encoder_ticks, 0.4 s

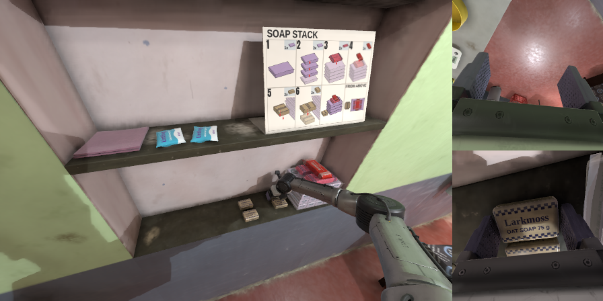R joints 28 74 -47 74 70 -52 30, 470 -672 20, 30 -17 -94, -49 -87 0, 82. L joints -32 127 38 99 120 -85 29, 486 388 409, 0 0 -100, 0 -100 0, 94. Torso joints 466. Head -42 33. Camera 226 -60 716, 62 -57 -54, -67 -74 0
2370,2887,1514,2884,2846,1462,2390,82,1682,3490,2479,3174,3414,1078,2381,94,466,1566,2423

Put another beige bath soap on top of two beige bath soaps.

2378,2923,1523,2982,2830,1406,2459,82,1682,3490,2479,3173,3414,1078,2381,94,466,1566,2424
